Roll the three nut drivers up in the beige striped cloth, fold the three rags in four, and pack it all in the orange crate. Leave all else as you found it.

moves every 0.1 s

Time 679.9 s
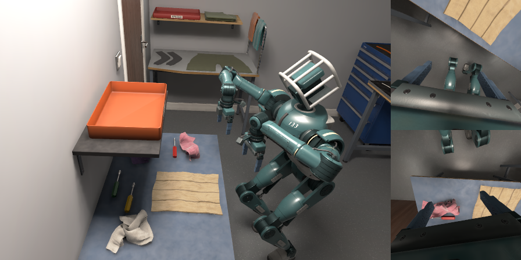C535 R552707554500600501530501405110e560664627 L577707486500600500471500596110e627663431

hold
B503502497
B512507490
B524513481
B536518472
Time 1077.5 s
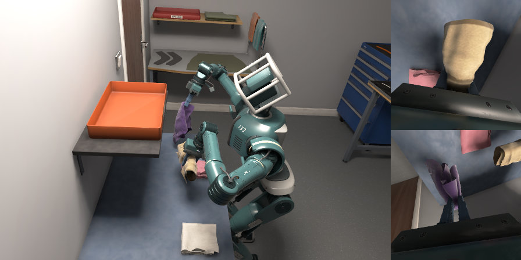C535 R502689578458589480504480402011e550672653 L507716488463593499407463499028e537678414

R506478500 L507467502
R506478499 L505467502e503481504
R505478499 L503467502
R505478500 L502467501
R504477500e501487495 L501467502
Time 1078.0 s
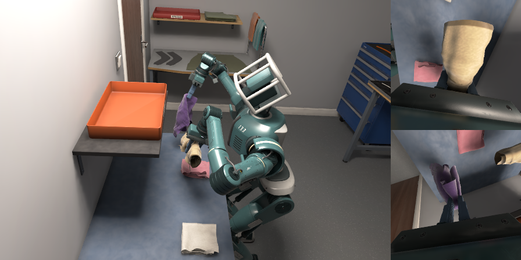C535 R505677578458589480504480402011e549667650 L509698488463593499407463499026e538669417

R504477499 L501467502501500500490e505480506
R503477499 L500467501501500500490e509477505
R503479499 L499469501500500500490e509478505
R502488500 L499481501e506486503
R500496500 L500493500500500501500
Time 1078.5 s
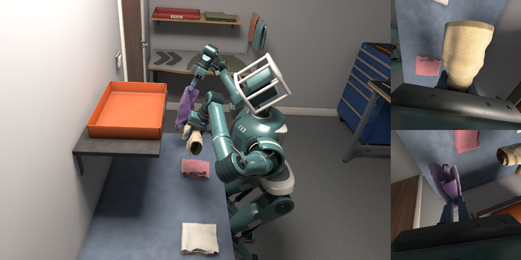C535 R506667578458589480504480402011e549661647 L510684489463593499407463499026e541658420

hold
L500500500
hold
hold
hold
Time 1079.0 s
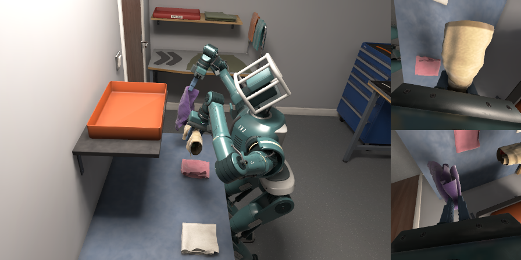C535 R506667578458589480504480402011e549661647 L510684489462593499407462499026e541658419

hold
hold
R500499500 L500499500
R500496500e500496500 L500496500e500496500
R501492500e500492500 L500491500e500491500
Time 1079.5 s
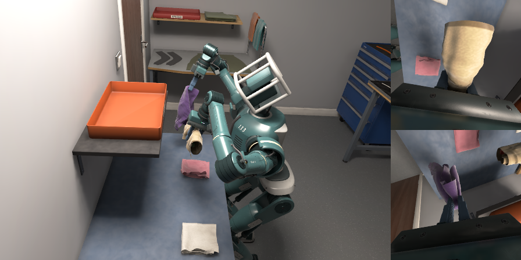C535 R506666578458589480504480402011e548660647 L510682489463593499407463499026e541658419

R501487500e500487500 L500486500e500487500
R500483500e500483500 L500482500e500483500
R500479500e500479499 L500479500e500480500
R500475500e499478499 L501475500e500478501
R500476500e499478499 L501475500e500478501
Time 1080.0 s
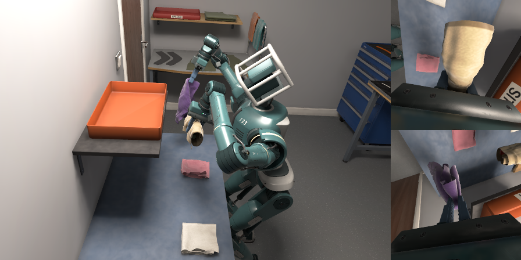C535 R506654578458589480504480402011e548650647 L510671489462593500407462499026e541648420

R500478500e500478500 L500477500e500478500
R500478500e500478500 L500478500e500478500
R500478501e500478500 L500478500e500478500
R500479500e500479500 L500478500e500478500
R500479500e500479500 L500479500e500479500
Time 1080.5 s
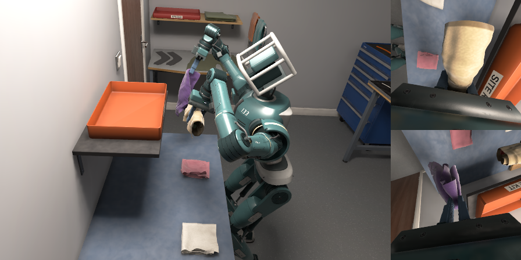C535 R506642578458589480504480402011e548638647 L510659489463593499407463499026e541635420

R500478500e500479500 L500478500e500479500
R500478500e500478500 L500478500e501478500
R500478500e501478500 L500478500e501478500
R500480500e501480500 L500480500e500480500
R500482500e500481501 L500481500e500481500
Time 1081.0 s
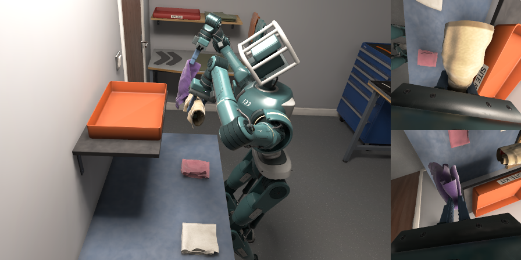C535 R506630578458589480504480402011e548626647 L509647489463593499407463499026e541624420

R500482500e500481501 L501480500e500480500
R500478500e500479500 L501478500e500479500
R501478500e500479500 L500479500e500479500
R501479500e500480500 L500479500e500479500
R500480500e500480500 L500479500e500479500
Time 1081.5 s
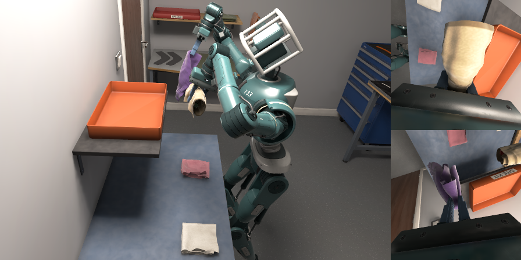C535 R506619578458589480504480402011e548614647 L510636489463593499407463499026e541612420

R499480500e500480500 L500479501e500479500
R500480500e500480500 L500479500e500479500
R500480500e500480500 L500480500e500480500
R500483500e501481501 L500482500e500481499
R500487500e502484502 L500486500e500483499
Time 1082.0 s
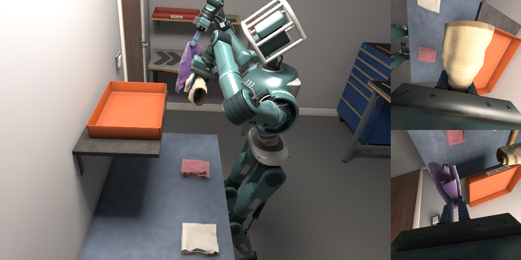C535 R506608578458589480504480402011e548603647 L509625489462593499407462499026e541601420

R500492501e501490502 L500492500e500489499
hold
hold
hold
L501498500
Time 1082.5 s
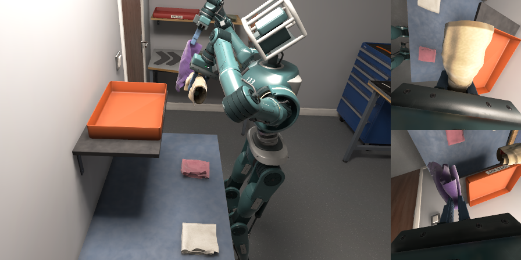C535 R506607578458589480504480402011e549601648 L509624489463593499407463499026e541598419

hold
hold
hold
hold
hold
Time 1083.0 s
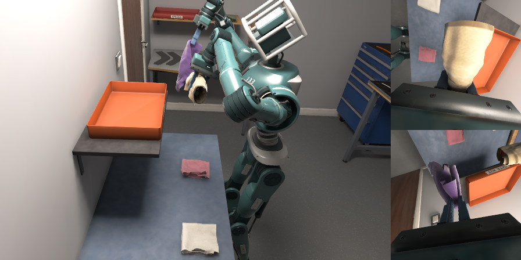C535 R506607578458589480504480402011e549601648 L510624489462593499407462499026e541598419

B500503500
B500510500
L500499499 B501519500
B502525500
R500499497 B502528499
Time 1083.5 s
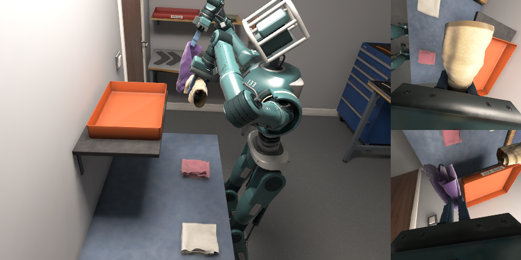C535 R506607569458589480504480402011e548601640 L509624480462593499407462499026e541598412

B501526499
B501522500
B501514500
B501506500
hold
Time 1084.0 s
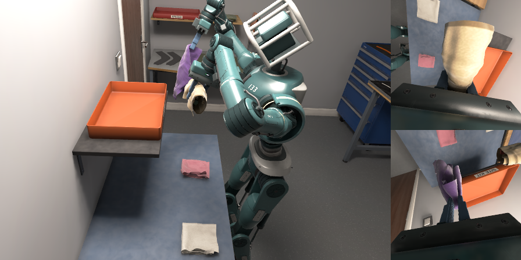C535 R505607560458589480504480402011e548601630 L509624471462593500407462499026e540598402

hold
hold
hold
hold
hold
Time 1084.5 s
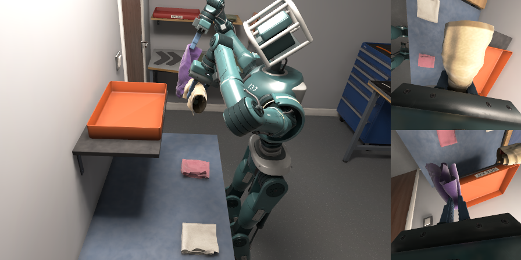C535 R505607561458589480504480402011e548601630 L509624472462593500407462499026e540598402

hold
hold
hold
hold
hold
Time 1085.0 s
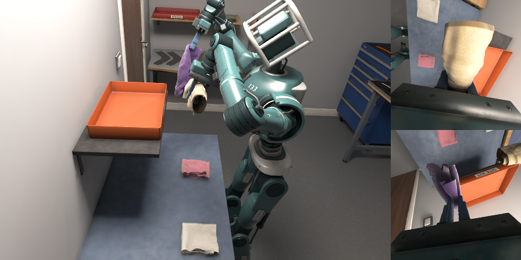C535 R505607561458589480504480402011e548601630 L509624472462593500407462499026e540598402

hold
hold
hold
hold
hold
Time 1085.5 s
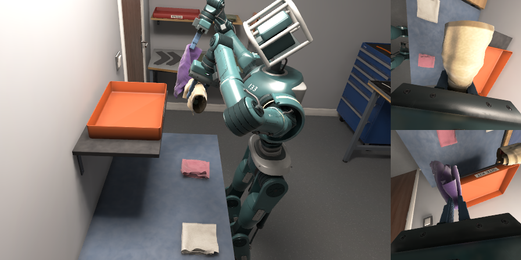C535 R505607561458589480504480402011e548601630 L509624472462593500407462499026e540598402

hold
hold
hold
hold
hold
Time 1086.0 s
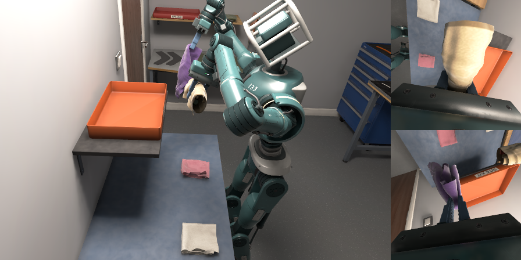C535 R505607561458589480504480402011e548601630 L509624472462593500407462499026e540598402

hold
hold
hold
hold
hold
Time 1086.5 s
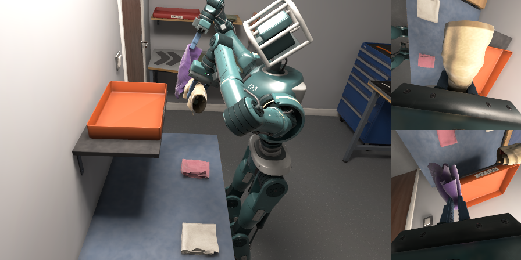C535 R505607561458589480504480402011e548601630 L509624472462593500407462499026e540598402

hold
hold
hold
hold
hold
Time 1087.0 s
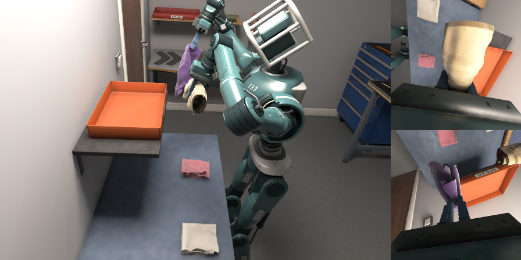C535 R505607561458589480504480402011e548601630 L509624472462593500407462499026e540598402

L498500501
L487499504
L474499507
L468500509
L468500510500500500500
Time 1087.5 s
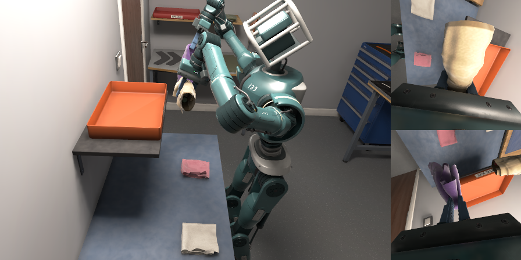C535 R505607561458589480504480402011e548601630 L497624475463593500407463499026e536599406

L469500509500500500500
L470500509500500500500
L469501509500500500500
L469502509500500500500
L469502508500500500500
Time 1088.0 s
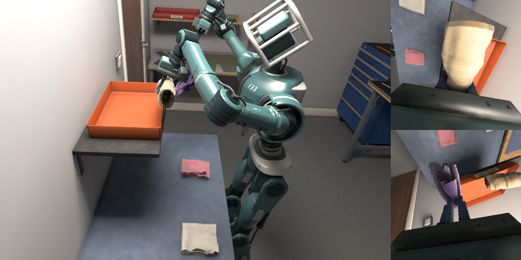C535 R505607561458589480504480402011e548601630 L480625481464593499407464499026e528599415

L469502508e490498517
L469504508500500500500
L470504508
L470506508500500500500
L470508508
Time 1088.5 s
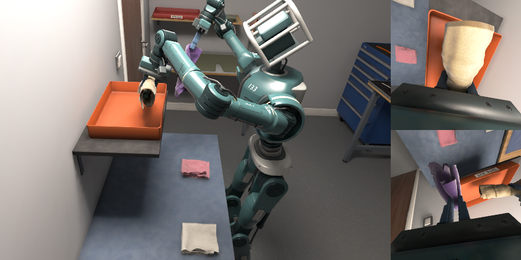C535 R505607561458589480504480402011e548601630 L463627485466594499406466499026e522600425

L470510507500500500500
L471511507
L472513507500500500500
L474516506
L477520505500500500500
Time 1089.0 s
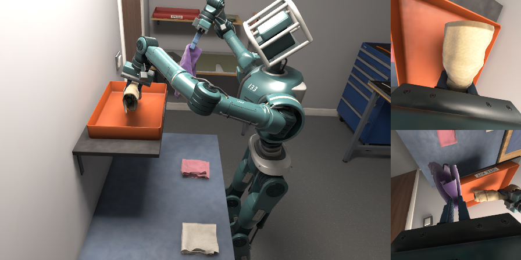C535 R505607561458589480504480402011e548601630 L447636489467594499406466499026e516604436

L479522504
L483525503
L486527502500500499500
L488522501
L488515500501500498500
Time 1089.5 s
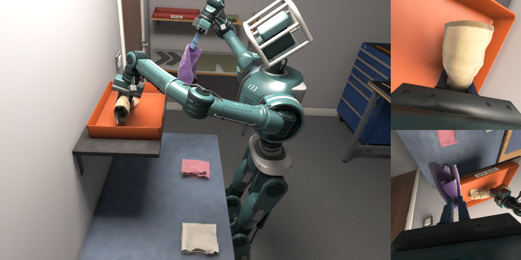C535 R505607561458589480504480402011e548601630 L438649490468595499405468499026e512611442

L488510500
L487509500500500498500
L487508500499500498500
L486507500500500498500
L484506500500500498500
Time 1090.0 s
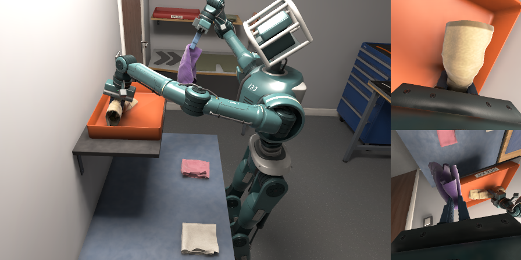C535 R505607561458589480504480402011e548601630 L431654490473596500404473499026e510615452

L485505499
L492502500499500499500
L498500499
hold
hold
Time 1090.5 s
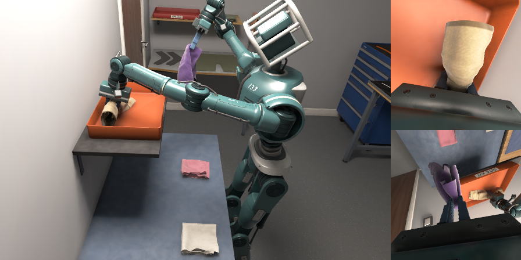C535 R505607561458589480504480402011e548601630 L428655490474597499403474499026e510616462

hold
hold
hold
L500499500
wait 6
L499500500501498500500
L499501500502495501500
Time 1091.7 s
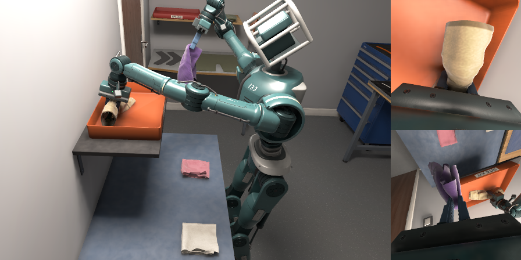C535 R505607561458589480504480402011e548601630 L427655490474597500403474498026e510616462

L499502500502493501500
L498501499502493500500
L498501500502493500500
L498501501502492500500
L499502500
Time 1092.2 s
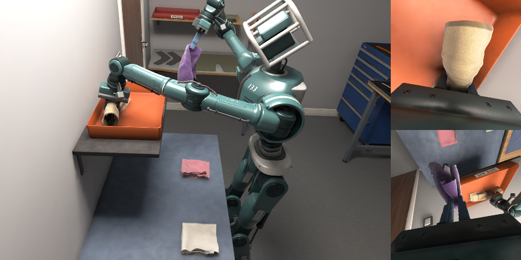C535 R505607561458589480504480402011e548601630 L426656490474597500405474483026e510617464

L500504500500498500500
L500504499
L500504500
L500505500
L500505500
